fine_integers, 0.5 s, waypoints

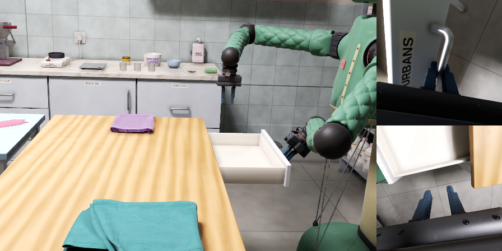R 658 -132 906, 0 0 -100, 100 0 0, 31. L 442 111 700, 64 -1 -77, -77 0 -64, 12. Base. Camera 995 1898 1375, -7 -96 -28, -100 6 4
65818,-13152,90576,-22234,-22188,-9,3129,44219,11143,69974,-18126,18263,-6720,1186,0,0,0

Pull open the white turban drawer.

65729,-13084,90655,-22296,-22159,70,3129,43579,11144,69991,-18037,18371,-6637,2986,-35,5,1
